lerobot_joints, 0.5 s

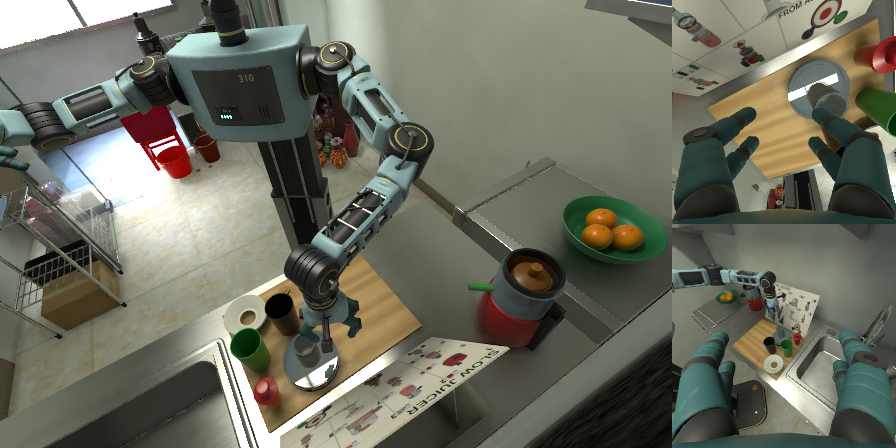R joints 74 58 -35 74 -54 94 -136, 526 -272 556, 17 88 -45, 97 -23 -10, 112, tips 19 -66 131, 19 66 131, -19 66 131, -19 -66 131. L joints 68 40 -73 75 74 -90 136, 546 252 189, -4 1 -100, 22 -98 -2, 57, tips 19 37 131, 19 -37 131, -19 -37 131, -19 37 131. Torso joints 934. Base. Camera 828 372 825, -66 -18 -73, -13 98 -12
{"right_j1.pos": 73.6, "right_j2.pos": 57.7, "right_j3.pos": -35.0, "right_j4.pos": 73.7, "right_j5.pos": -53.6, "right_j6.pos": 94.3, "right_j7.pos": -135.9, "right_grip.pos": 100, "right_thumb_x.pos": 18.6, "right_thumb_y.pos": -65.9, "right_thumb_z.pos": 131.2, "right_index_x.pos": 18.6, "right_index_y.pos": 65.7, "right_index_z.pos": 131.2, "right_middle_x.pos": -18.6, "right_middle_y.pos": 65.7, "right_middle_z.pos": 131.2, "right_ring_x.pos": -18.6, "right_ring_y.pos": -65.7, "right_ring_z.pos": 131.2, "left_j1.pos": 67.5, "left_j2.pos": 40.0, "left_j3.pos": -73.3, "left_j4.pos": 75.1, "left_j5.pos": 73.7, "left_j6.pos": -89.6, "left_j7.pos": 135.6, "left_grip.pos": 51, "left_thumb_x.pos": 18.5, "left_thumb_y.pos": 36.8, "left_thumb_z.pos": 131.3, "left_index_x.pos": 18.6, "left_index_y.pos": -36.7, "left_index_z.pos": 131.1, "left_middle_x.pos": -18.6, "left_middle_y.pos": -36.8, "left_middle_z.pos": 131.1, "left_ring_x.pos": -18.6, "left_ring_y.pos": 36.7, "left_ring_z.pos": 131.2, "t1.pos": 934.0, "forward.pos": 0.0, "left.pos": 0.0, "turn_left.pos": 0.0}

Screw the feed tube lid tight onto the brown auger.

{"right_j1.pos": 73.5, "right_j2.pos": 57.8, "right_j3.pos": -35.0, "right_j4.pos": 74.1, "right_j5.pos": -53.6, "right_j6.pos": 94.1, "right_j7.pos": -135.7, "right_grip.pos": 100, "right_thumb_x.pos": 18.6, "right_thumb_y.pos": -65.8, "right_thumb_z.pos": 131.2, "right_index_x.pos": 18.6, "right_index_y.pos": 65.7, "right_index_z.pos": 131.2, "right_middle_x.pos": -18.6, "right_middle_y.pos": 65.7, "right_middle_z.pos": 131.2, "right_ring_x.pos": -18.6, "right_ring_y.pos": -65.7, "right_ring_z.pos": 131.2, "left_j1.pos": 65.9, "left_j2.pos": 28.6, "left_j3.pos": -73.7, "left_j4.pos": 68.5, "left_j5.pos": 69.0, "left_j6.pos": -86.0, "left_j7.pos": 146.2, "left_grip.pos": 52, "left_thumb_x.pos": 18.5, "left_thumb_y.pos": 36.7, "left_thumb_z.pos": 131.1, "left_index_x.pos": 18.6, "left_index_y.pos": -37.5, "left_index_z.pos": 131.0, "left_middle_x.pos": -18.6, "left_middle_y.pos": -37.4, "left_middle_z.pos": 131.0, "left_ring_x.pos": -18.6, "left_ring_y.pos": 37.4, "left_ring_z.pos": 131.1, "t1.pos": 934.1, "forward.pos": 0.0, "left.pos": -0.1, "turn_left.pos": 0.0}
